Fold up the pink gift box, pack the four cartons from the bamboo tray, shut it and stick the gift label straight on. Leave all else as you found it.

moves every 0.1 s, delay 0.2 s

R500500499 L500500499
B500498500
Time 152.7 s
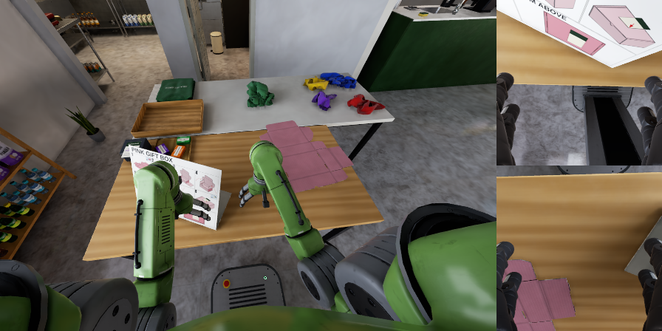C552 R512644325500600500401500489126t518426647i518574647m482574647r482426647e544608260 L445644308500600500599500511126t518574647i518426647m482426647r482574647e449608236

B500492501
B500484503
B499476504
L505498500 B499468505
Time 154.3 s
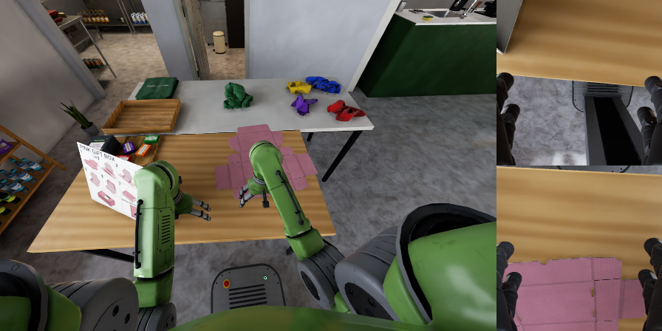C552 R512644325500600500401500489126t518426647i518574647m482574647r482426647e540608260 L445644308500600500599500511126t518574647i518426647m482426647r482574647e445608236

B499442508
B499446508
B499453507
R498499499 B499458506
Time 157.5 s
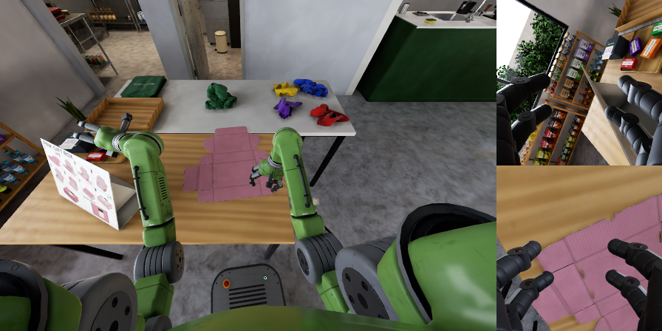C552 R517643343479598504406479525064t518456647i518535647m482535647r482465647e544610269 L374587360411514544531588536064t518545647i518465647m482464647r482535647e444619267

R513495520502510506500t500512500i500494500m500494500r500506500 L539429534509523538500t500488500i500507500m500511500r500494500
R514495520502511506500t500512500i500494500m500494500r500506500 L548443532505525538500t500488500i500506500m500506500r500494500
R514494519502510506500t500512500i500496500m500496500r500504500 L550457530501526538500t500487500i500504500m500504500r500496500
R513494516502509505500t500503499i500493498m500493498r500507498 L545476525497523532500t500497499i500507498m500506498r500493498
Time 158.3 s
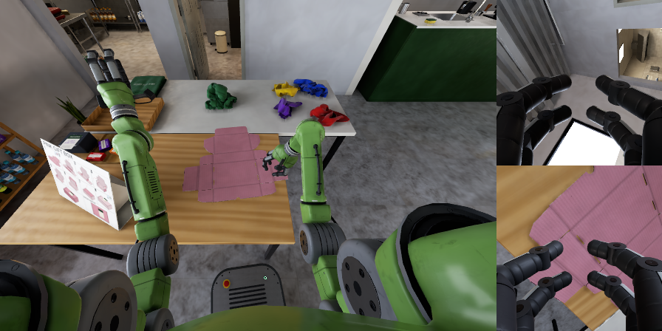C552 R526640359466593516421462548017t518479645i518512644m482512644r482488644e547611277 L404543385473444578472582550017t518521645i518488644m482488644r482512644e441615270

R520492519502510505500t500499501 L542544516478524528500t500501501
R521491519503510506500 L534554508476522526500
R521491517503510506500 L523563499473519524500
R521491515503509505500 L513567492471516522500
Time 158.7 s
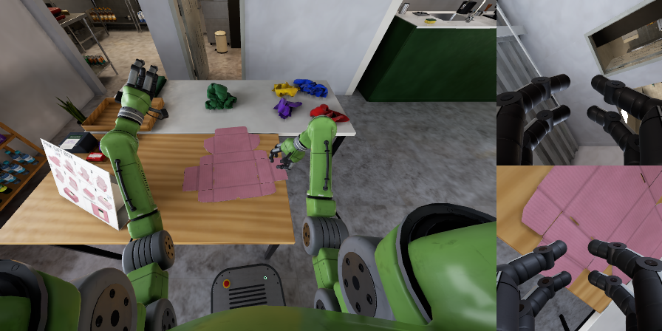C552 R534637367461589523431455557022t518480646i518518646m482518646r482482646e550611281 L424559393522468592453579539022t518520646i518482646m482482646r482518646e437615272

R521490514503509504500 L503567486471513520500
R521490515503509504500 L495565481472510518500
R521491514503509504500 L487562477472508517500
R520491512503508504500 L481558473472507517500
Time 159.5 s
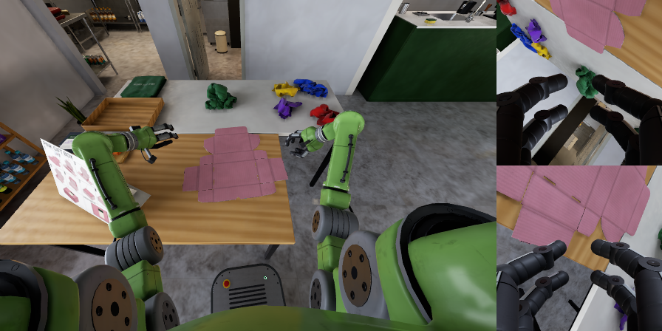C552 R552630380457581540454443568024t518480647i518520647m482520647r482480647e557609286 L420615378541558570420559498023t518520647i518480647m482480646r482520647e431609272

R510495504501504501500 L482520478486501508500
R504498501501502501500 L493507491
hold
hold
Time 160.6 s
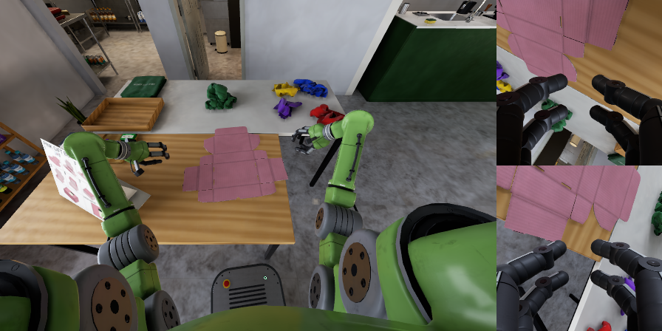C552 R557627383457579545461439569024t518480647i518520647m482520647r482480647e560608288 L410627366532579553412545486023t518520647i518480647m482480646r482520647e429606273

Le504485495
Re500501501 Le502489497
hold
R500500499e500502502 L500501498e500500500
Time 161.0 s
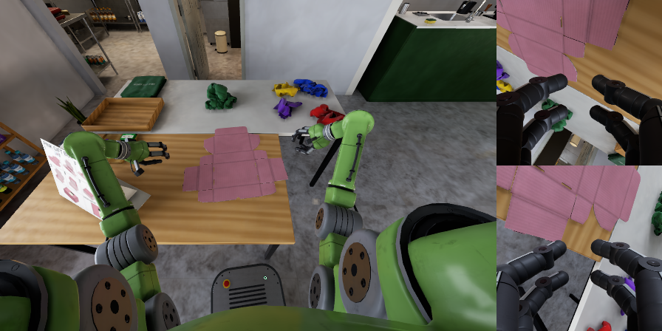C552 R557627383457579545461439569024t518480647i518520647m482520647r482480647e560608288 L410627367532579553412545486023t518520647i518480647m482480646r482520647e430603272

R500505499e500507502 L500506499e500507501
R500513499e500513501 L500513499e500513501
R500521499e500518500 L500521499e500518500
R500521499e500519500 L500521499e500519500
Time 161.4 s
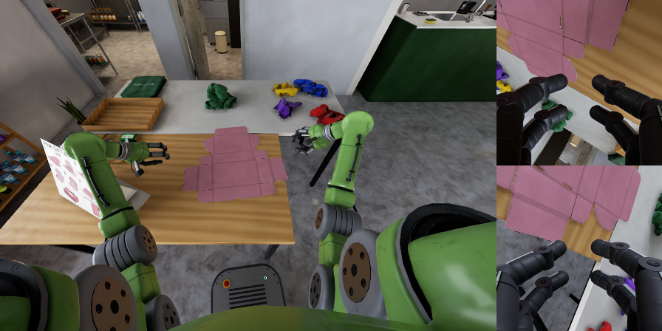C552 R557628383457579545461439569024t518480647i518520647m482520647r482480647e560609288 L410628366532579553412545486023t518520647i518480647m482480646r482520647e430602271

R500518499e500518501 L500518499e500518501
R501515498e500517501 L500515499e500517501
R501516498e500517501 L501516499e500517501
R500517499e500517501 L501516499e500517501
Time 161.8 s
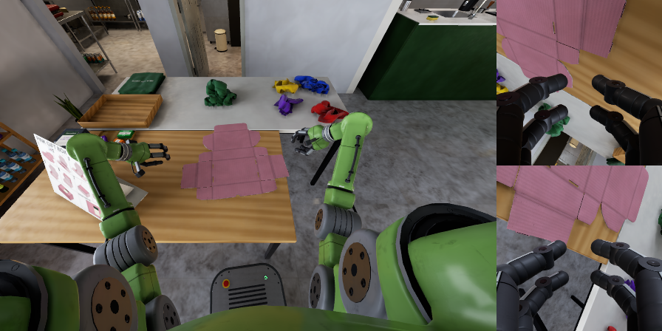C552 R557629383457579545461439569024t518480647i518520647m482520647r482480647e559609287 L410629366532579553412545486023t518520647i518480647m482480646r482520647e430603271

R500517499e500516502 L500516499e500517501
R500516499e500516501 L500516499e500517501
R500514499e500516502 L500515499e500516501
R500512499e500515502 L500512499e499515501
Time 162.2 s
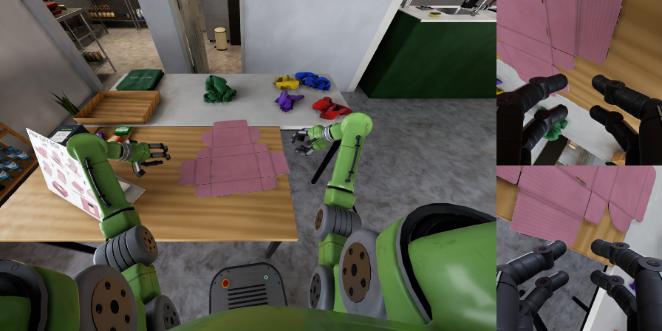C552 R557629383457579545461439569024t518480647i518520647m482520647r482480647e559609288 L411629367532579553412545486023t518520647i518480647m482480646r482520647e430603271

R500506499e501511503 L500506499e499511502
hold
hold
L500500498
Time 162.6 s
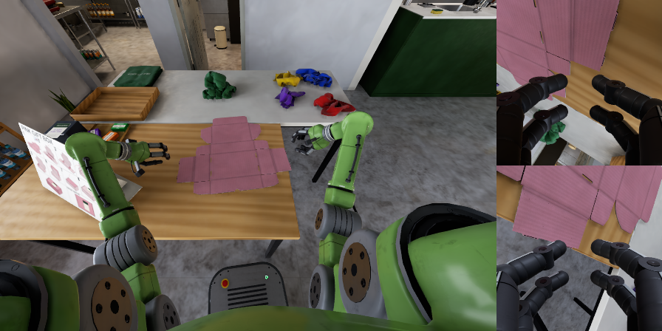C552 R557628383457579545461439569024t518480647i518520647m482520647r482480647e560609288 L411628366532579553412545486023t518520647i518480647m482480646r482520647e430602271

hold
R499501500 L500500500500500501500
R494505509499504498500 L504504511499499506500
R486510522499510496500 L509510524498499512500
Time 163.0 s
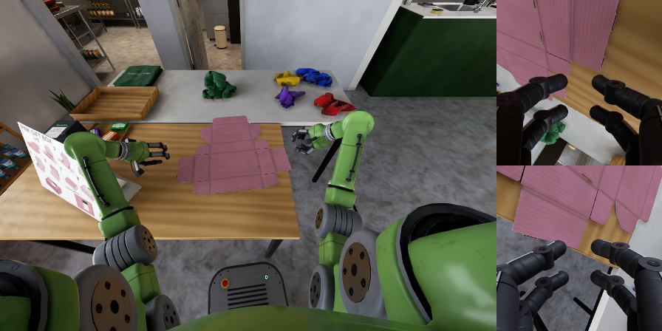C552 R557627383457579545461439569024t518480647i518520647m482520647r482480647e560609288 L410627366532579553412545486023t518520647i518480647m482480646r482520647e430602271

R479516534498515494500 L514516536498499518500
R476519540498517493500 L515519543498498521500
R474520542498518492500 L516520546497498522500
R474520542499519492500 L517520546497498523500
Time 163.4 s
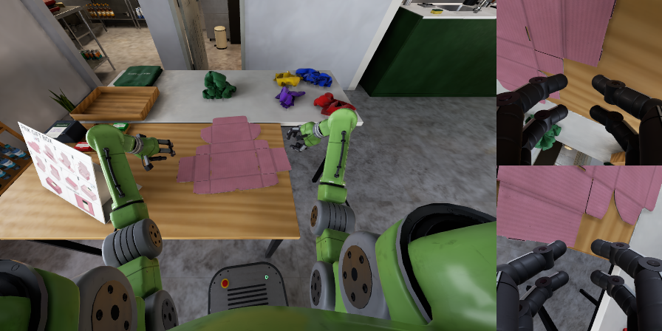C552 R552632392467582547467443575024t518480647i518520647m482520647r482480647e556610293 L413632376519584551406531484023t518520647i518480647m482480646r482520647e432604277

R474521540499519493500 L517522544498498523500
R476523538499517493500 L516525540499498521500
R483530527500512495500 L511531527500498515500
R491537512501506497500 L506537512500499507500
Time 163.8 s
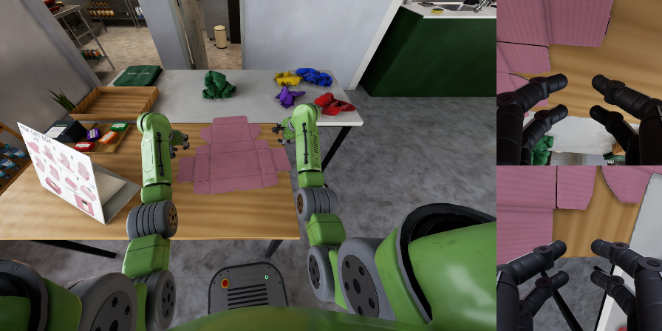C552 R542641410489586550482449584024t518480647i518520647m482520647r482480647e548607304 L420641395489588547402498481023t518520647i518480647m482480646r482520647e440604291

R497533502501503499500 L502532502
R500521498 L500520498501500501500
R500513498 L500512497
R500511498 L500510498
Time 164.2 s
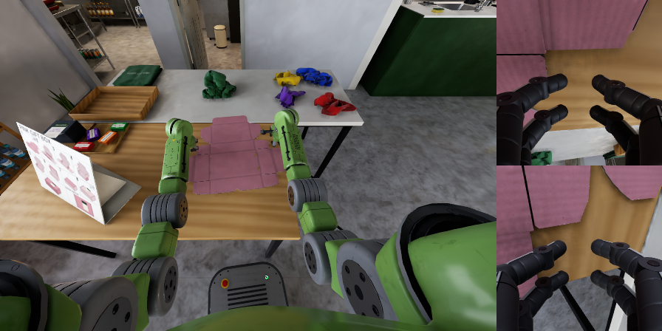C552 R538655417499587550489451586024t518480647i518520647m482520647r482480647e543608308 L422655402477586546403485480023t518520647i518480647m482480646r482520647e444606296

R500507499 L500507500
hold
hold
R500503500t500497501 L499506499i500497502
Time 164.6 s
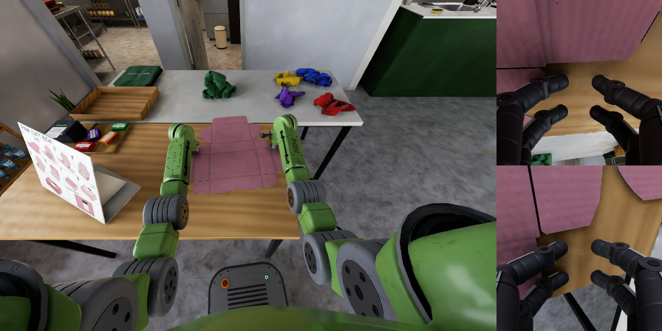C552 R538659418499586550490450586022t518482646i518520647m482520647r482480647e543609309 L422659403476585547403485479022t518520647i518482645m482480646r482520647e444607297

R500504500
R500504500t500496502 Li500496502
Rt500495502 Li500495503
Rt500494502
Rt500494502 Li500494503
Rt500493503 Li500494503
Li500493503 B494502499
Rt500493503 L499507499 B484506496
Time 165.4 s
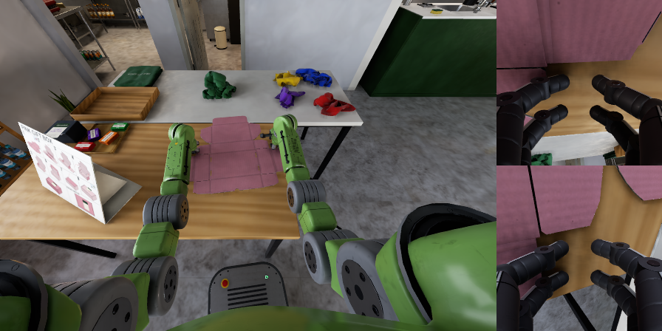C552 R538660418499586550490450586022t519482646i518520647m482520647r482480647e543609310 L422659404477585547403485479021t518520647i518482646m482480646r482520647e444607298

Rt500491503 Li500492503 B473510493
L498507491 B463514490
Rt500487504r500497501 Li500491504 B453517488
Rt500486504r500497501 Li500490504 B446520487
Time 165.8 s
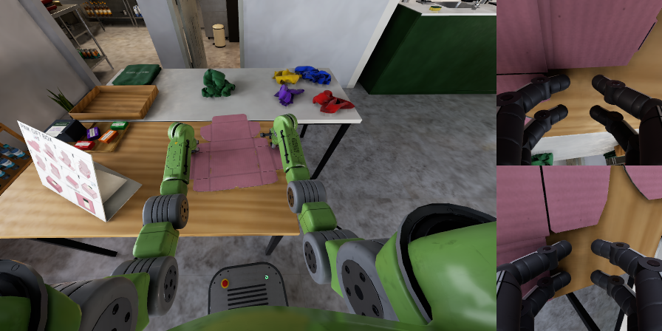C552 R537660417499586550490450586019t519485645i518520647m482520647r482483646e543609307 L422658403477585547403485479021t518520647i518483646m482480646r482520647e443607295

Rr500497501 B441521486
Rt499487503 B438523484
B438523484
B440523485
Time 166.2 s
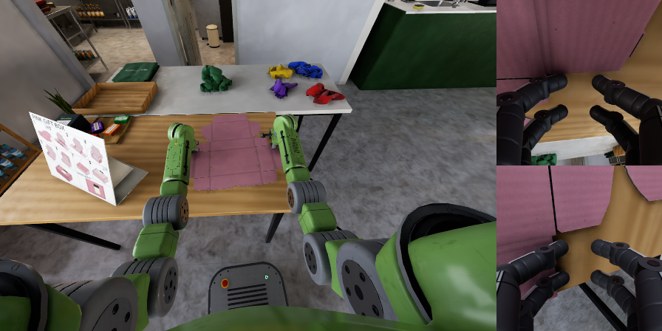C552 R538659418499586551490449586022t519482647i518520647m482520647r482481647e543609309 L422658404477585548403485479024t518520647i518480647m482480646r482520647e444607297

Rt500488502r500498500 Li500493502 B443521486
Rt500488502r500499500 B448519486
Rr500500499 Li500493501 B456516488
B465513491
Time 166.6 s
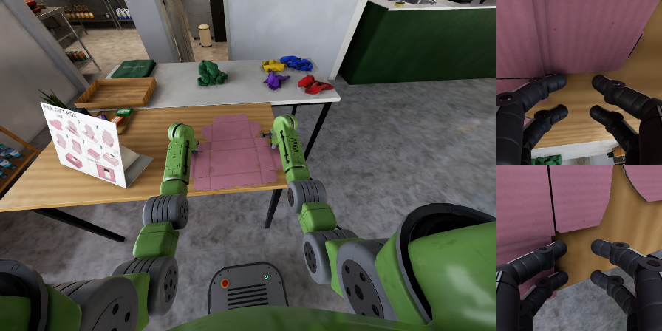C552 R538659419499586551490449586023t518481647i518520647m482520647r482480647e543609310 L422658404477585548403485479024t518520647i518479648m482480646r482520647e444607298

Rt501489502r500501500 Li500494501 B475509494
B486505497
hold
Rt500490502 Li500496501
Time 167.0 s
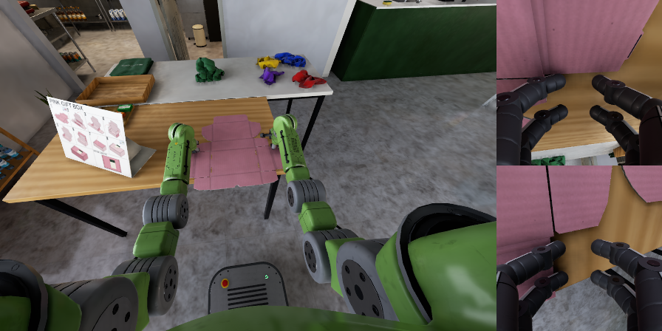C552 R538659419499586551490449585025t518479647i518520647m482520647r482480646e543609311 L422658405477585548403485479025t518520647i518478647m482480646r482520647e444607299

Rt500491502
Li500495502
Rt500494503 L499507498
hold
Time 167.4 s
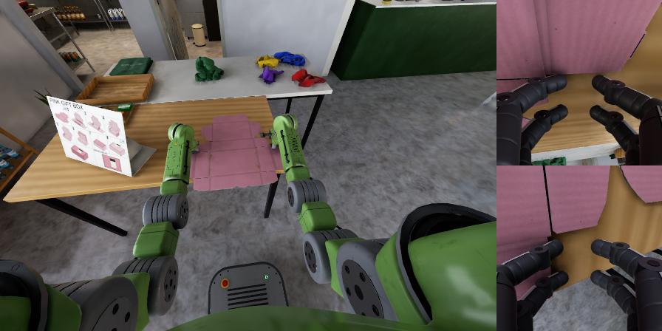C552 R537659418499586551490450586027t519477646i518520647m482520647r482480647e543609310 L422658404477585547403485479024t518520647i518480646m482480646r482520647e443607298

Rt499495503 Li500495503
hold
Rt499495502 Li500495503
Li500495503
R499501497500500500500t500495502 L501501497500500500500
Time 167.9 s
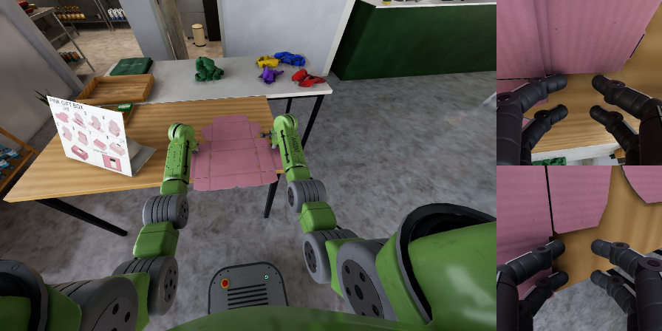C552 R538659418499586550490450586025t518479647i518520647m482520647r482480647e543609310 L422658404477585547403485479024t518520647i518480646m482480646r482520647e444607298

R499502489 L505503491499501500500
R499503482500501499500t500495501 L508505484
R500504475t500495501 L508506477
R500503475 L506506475
R500503480 L504506479i500493502
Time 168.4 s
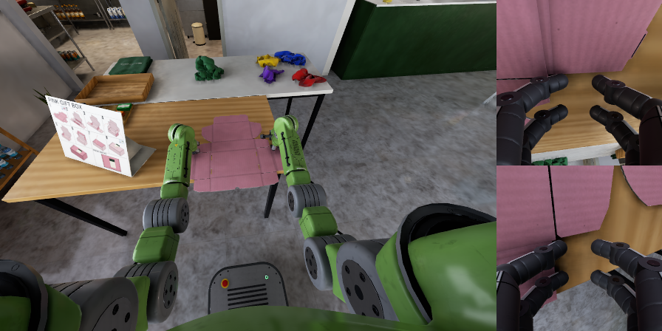C552 R537659414499586550490450586023t518481647i518520647m482520647r482480647e543611305 L424658400477585547403485480023t518520647i518481647m482480646r482520647e445609293

R500504487 L502506486
Li500492502
hold
R500503498
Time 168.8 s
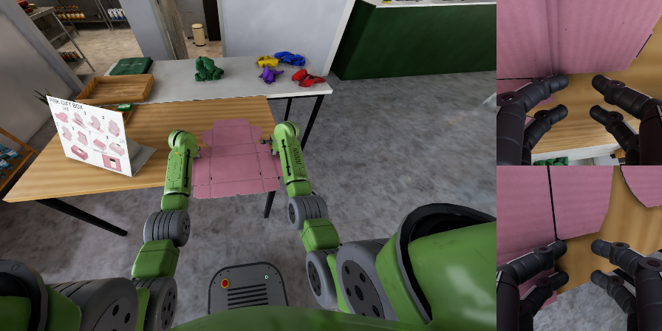C552 R537659407499586551491449586023t518481647i518520647m482520647r482480647e543615299 L426658394477585548403485480022t518520647i518481647m482480646r482520647e445612287

Rt501493501 Li500491502
R499496499t501488501i500505500m500505500r500495500 L500499498t500505500i500486501m500495500r500505500
R499481500t501481501i500510500m500510500r500487500 L501484500t500510500i500479500m500490500r500510500
R495470494t500476500i500515500m500515500r500484500 L510474501497501499500t500515500i500473499m500485500r500515500
R488470478499499502500t500481499i500518500m500518500r500482500 L528477497493501496500t500517500m500482500r500518500
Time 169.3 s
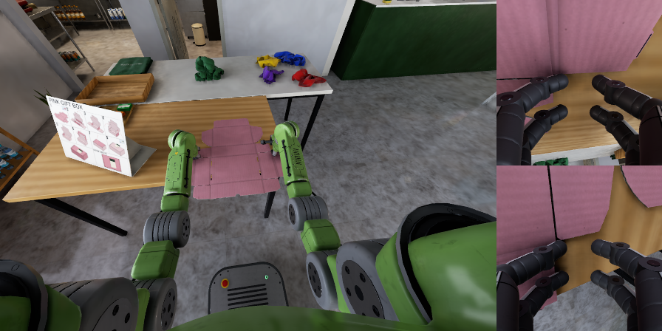C552 R538659406499587550491450586027t519478647i518521647m482521647r482480647e543615298 L426658393477585547403485480026t518521647i518479647m482479647r482521647e445612287

R482480463498498504500t500490499i500516500m500516500r500485500 L543489491489501494500t500515500i500490499m500484500r500516500
R479488455497497505500t500499500 L550496489488502494500i500499500
R478494452497497505500 L552500489488502494500
R477497451497498504500 L552502489487502493500
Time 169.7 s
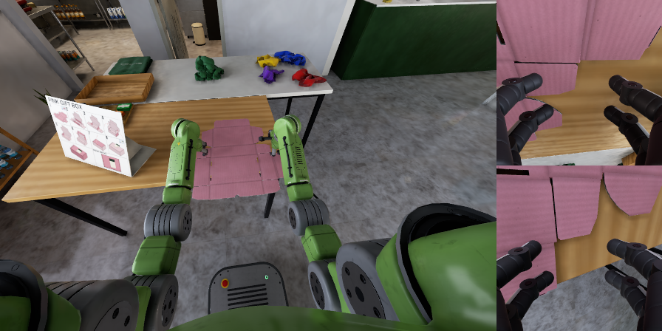C552 R533648398496587549491451587069t519454647i518539647m482539647r482461647e543613293 L437650391482590539402488483069t518539647i518454646m482461647r482539647e449606290

R477498452496498504500 L551503489487502493500
R477498452496497505500 L550503490487502493500
R477497451496497505500 L546507490489501493500
R477497451497497505500 L535516492491501495500
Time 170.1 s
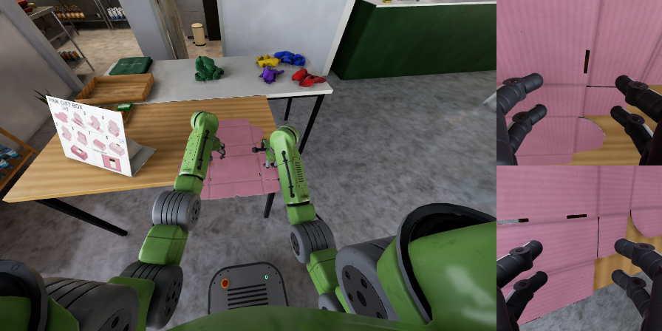C552 R523646378489588546491453588072t519456647i518544647m482544647r482456647e542616278 L459651386491597522401494487072t518544647i518456647m482456647r482544647e455599296

R478501451497498504500 L522522494494501496500
R481508453497499503500 L509520497
R487519459497499502500e509509469 L502516499e500503501
R494533469498500500500 L499513499
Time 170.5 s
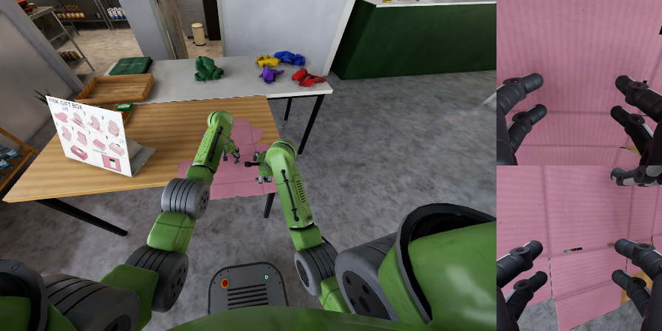C552 R513645358482589542490456589072t519456647i518544647m482544647r482456647e544617262 L474658383498600508401499489072t518544647i518456647m482456647r482544647e460595302

R499540481499500499500 L498514498
R500537493500500499500
R500526500e502504496 Le500511498
R500512502
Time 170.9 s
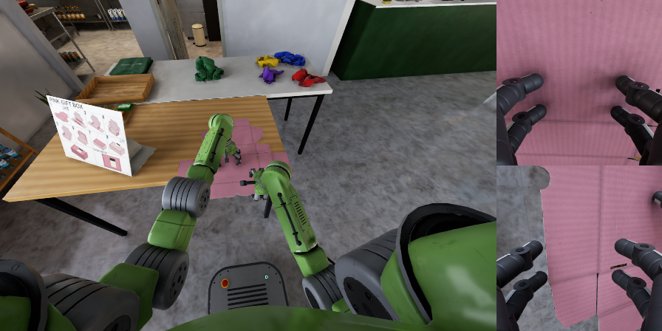C552 R509656345481590540490458590072t519456647i518544647m482544647r482456647e548620251 L475660384500600509401501490072t518544646i518456646m482456647r482544647e460594304

hold
Li500499502
hold
hold
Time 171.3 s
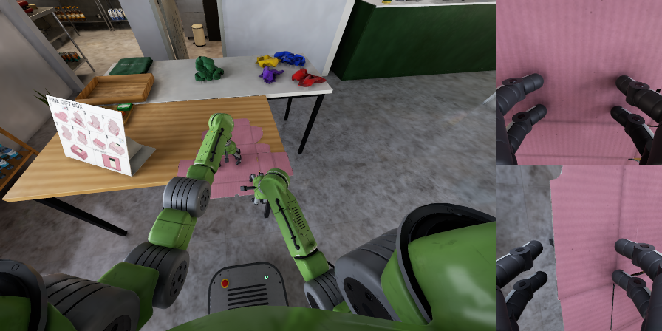C552 R509663345482590540490457590072t519456647i518544647m482544647r482456647e548621250 L475659384500600508401501490072t519544646i518456646m482456647r482544647e460595304

Lt500500501
R499501502 Li500499502
R499501503
R499501502 Li500499502
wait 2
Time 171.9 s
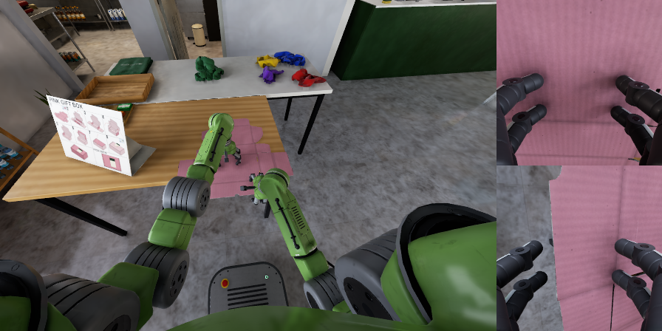C552 R509663346482590540490457590072t519456647i518544647m482544647r482456647e548621250 L475659384500600508401501490072t519544647i518456646m482456647r482544647e460595304

R498500510 L498515498
R497499519 L499516498
R497493521499500500500
R498487517498500501500
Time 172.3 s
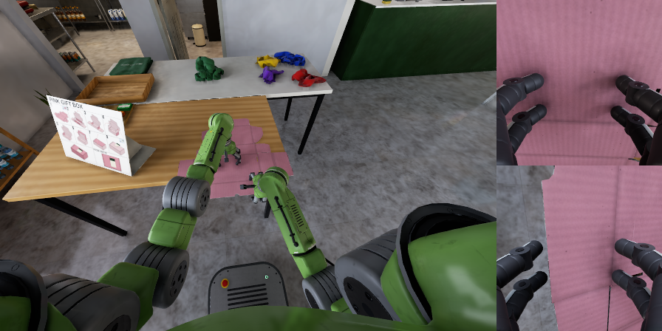C552 R509663348482590540490457590072t519456647i518544647m482544647r482456647e548622252 L475659384500600508401501490071t519544647i518456646m482456647r482544647e460595304

R498478515496499502500 L498516498i500498502
R498471515494499503500t500507500
R497470519493499504500i500494500m500494500r500506500 Li500498502
R496474523492499504500t500513500i500487499m500487499r500513499 Lt499499501
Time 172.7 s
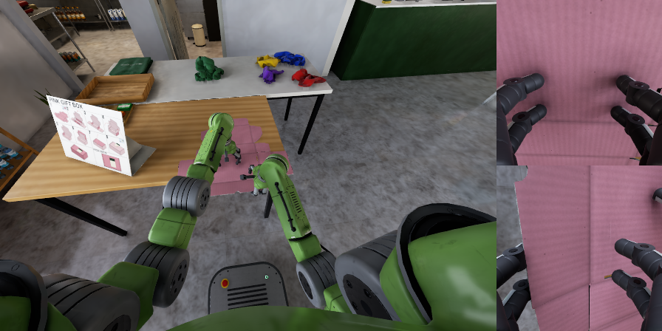C552 R508657354480591536489462592079t519448646i518544647m482544647r482455647e545620260 L475659385500600508401501489072t519544647i518457647m482456647r482544647e460595305

R496480528492499503500t500517499i500481497m500481497r500520497
R496486531493499503500t500512500i500487498m500487498r500515498 Li500497501
R496492533493500501500t500507499 Lt499499500
R495498534494501499500t500500501i500502501m500502501r500509499
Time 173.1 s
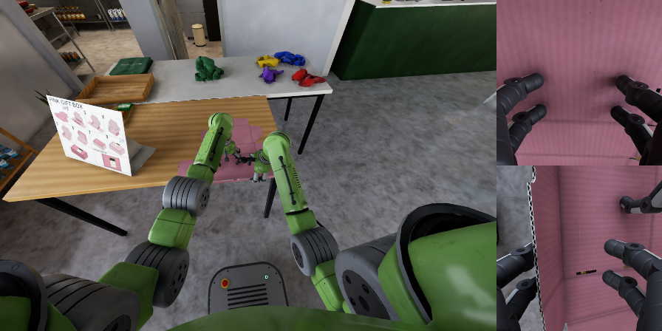C552 R507648363474593525489472595054t519460646i518530645m482530645r482461646e541613274 L475659385500600509401501489072t518544647i518456647m482456647r482544647e460595304

R495504533494501497500t500499500i500505501m500505501r500506499
R495510530495501496500t500499501i500510502m500510502r500501500
R496514525496500496500t500495500i500514501m500514501r500497500
R497514518497500497500t500494500i500513501m500513501r500498500
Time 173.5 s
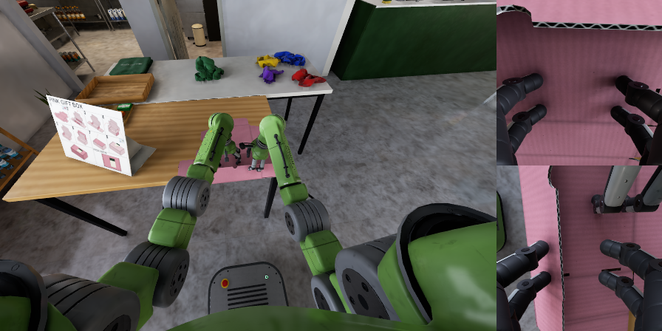C552 R506648376477596515490482598052t519462646i518530645m482530645r482459646e538606292 L475659385500600508401501488072t518544647i518456647m482456647r482544647e460595304

R500506502501500500500t500494500 Lt500500501
R502497486505500503500r500510502 Lt500501500i500499501
R504492469508499505500r500511502
R507489457510499505500r500508502 Li500500501
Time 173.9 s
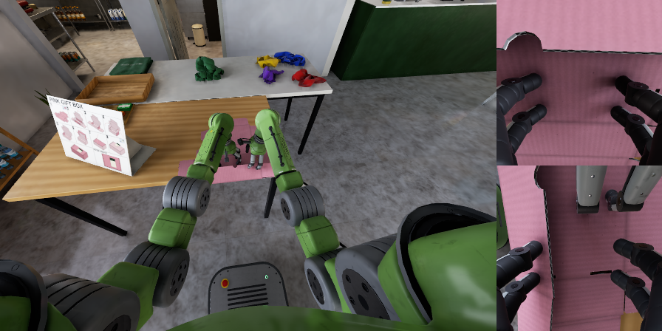C552 R506650380479597512490485598072t519456647i518543647m482543647r482450645e536602300 L476659385500600508401501489073t518543647i518454647m482456647r482544647e461595304

R513496455508499502500t500501500r500506501 Lt500500501
R522505462503500499500 Li500500502
R535510478495500497500r500499500
R546510494489500496500r500497499
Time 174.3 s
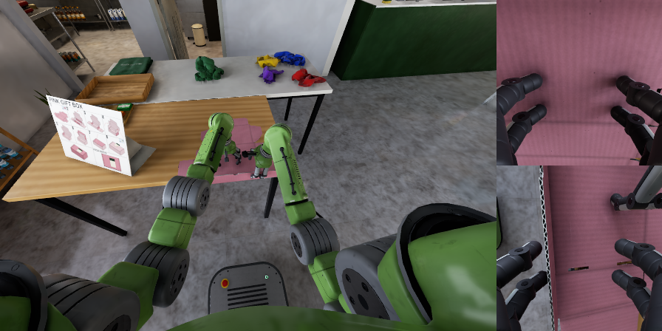C552 R510647363475594523489473596072t519455647i518544647m482544647r482459647e541609279 L475659385500600508401501489073t518544646i518455646m482456647r482544647e460595305

R548510501487500496500r500496499 Li500501502
R543509503488501496500
R534507502490501497500
R523505501493500497500
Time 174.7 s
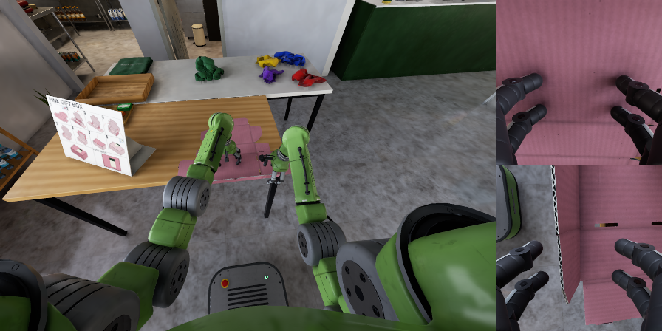C552 R528651359479597510489488599072t519456647i518544647m482544647r482457647e545608277 L476659385500600508401501489073t518544647i518455647m482456647r482544647e460595304

R512503500
R504501500 Li500501501
hold
hold
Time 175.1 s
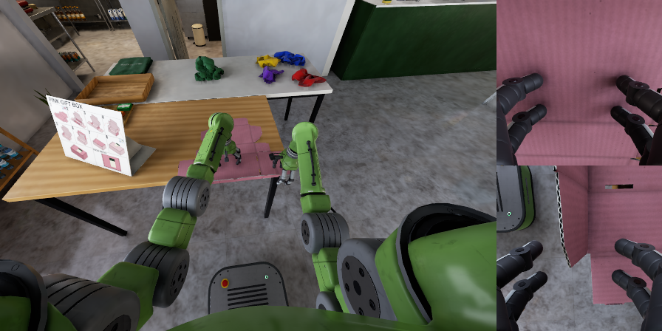C552 R537653359482598502489496599072t519456647i518544647m482544647r482456647e547605283 L475659385501600508401501489073t518544647i518456647m482456647r482544647e460595304

R498507511496500500500t500503500i500497500m500497500r500503500 L498517496t500502501i500499501m500498500r500502500
R497513521493499500500t500505500i500495500m500495500r500505500
R495510528495499501500t500505500r500505500 L498518496m500498500
R492504529498500503500t500505500i500495500m500495500r500505500 Li500498502
R489500529500500506500t500501500i500499500m500499500r500501500 Lt500502501
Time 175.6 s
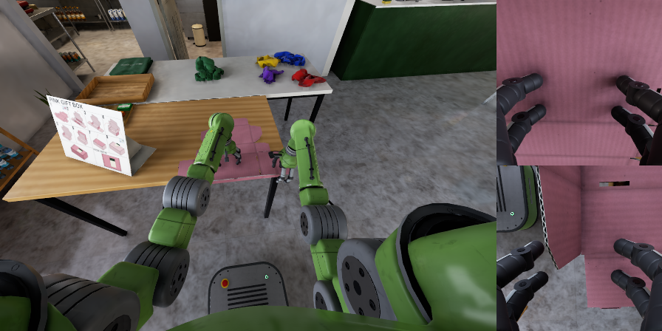C552 R537655363482598496488502599068t519458647i518542647m482542647r482458647e547604290 L476659385500600508401501489073t518545647i518455646m482455647r482545647e460595305

R485499527502500508500t500506499i500491499m500491499r500509499 Lt500503500i500497502
R480500524502500509500t500513497i500481496m500481496r500519496
R475500520501501510500t500520496i500473493m500473493r500527494 Li500496501
R470500513501501510500t500500501i500504501m500504501r500496501 Lt499503500
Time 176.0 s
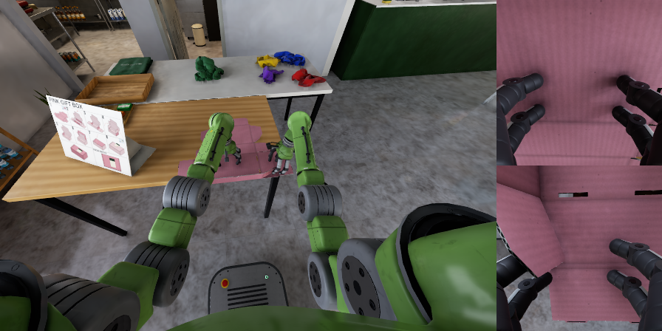C552 R533656375474596494488503599060t519461647i518538647m482538647r482462646e547601302 L476659385500600508401501489073t519545647i518456647m482454647r482545647e460595304

R468500506500500509500t500492502 Li500495501
R467500497500500507500t500487503
R468499490500500504500t500491501 Li500494502
R471499483501498501500 Lt500504501
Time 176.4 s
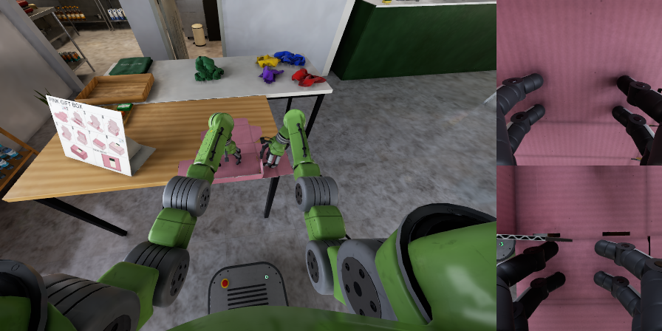C552 R521656381461592495488500599043t519469646i518528646m482528646r482472646e546599307 L476659385500600508401501489073t518545646i518456646m482454647r482545647e460595304

R475498480502496498500
R480498479503496497500 Li500493502
R486498483502496497500t500499500
R498500497500499500500t500501500 Li500493501
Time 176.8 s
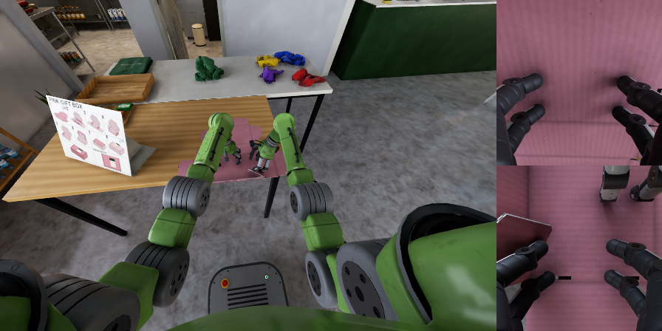C552 R508655375460591495485498599058t518461647i518535647m482535647r482465646e542601301 L476659385501600508401501489073t518545646i518456646m482454647r482545647e460595304

R510501512498502504500 Lt500505501
R522501522497504506500t500502500 Li500492501
R530501526497504506500 L498515496t500506501
R537499524499503505500t500502500 L498501496t499507501
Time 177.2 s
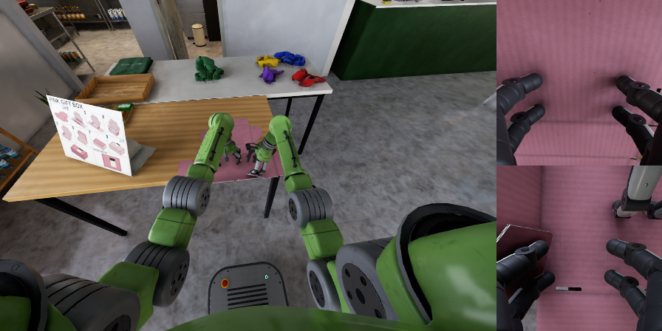C552 R507655373460591496483497599057t518462647i518535647m482535647r482465646e541602300 L476659385500600508401501489073t518544647i518455647m482454647r482545647e461595305

R540496519502501503500 L498486495500498501500
R538492514506498501500 L498477495501492501500t500503500i500498500m500501500r500499500
R533489510508494501500 L499475493501486500500t500493499i500511499m500508500r500493500
R522489507509491501500 L498485491500483499500t501486499i500521498m500516499r500484499
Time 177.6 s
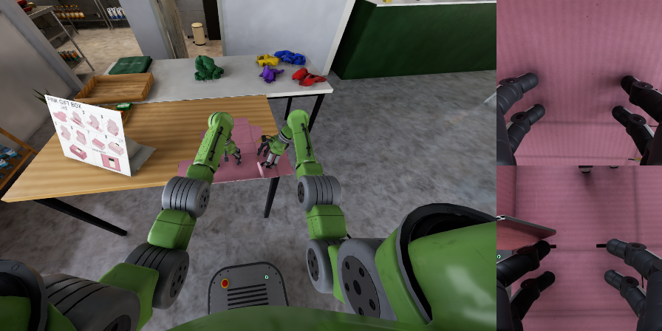C552 R522654381452588496487498599055t518464647i518535647m482535647r482465646e549598306 L475657382500600507401501488085t518550648i518449648m482454647r482545647e460593301

R511492506509489501500 L498494493500482499500t500496499i500499499m500498500r500502500
R504494506510488501500 L497500494499482500500t500500499i500499500m500496500r500504500
R501495505510488501500 L497500495499482499500t500505500i500492500m500490500r500510500
R500493505510488501500 L497499494499482499500i500497500
